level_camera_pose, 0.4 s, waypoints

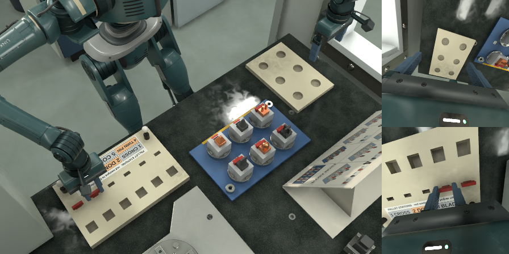R -295 1039 443, 9 99 -14, -79 -1 -61, 31. L 385 901 845, 0 100 0, -76 0 -65, 110. Base. Camera 1085, -2 85 53, 100 2 0
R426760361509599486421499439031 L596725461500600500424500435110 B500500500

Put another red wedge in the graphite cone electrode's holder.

R428740361509599486421499439000 L596725461500600501424501435110
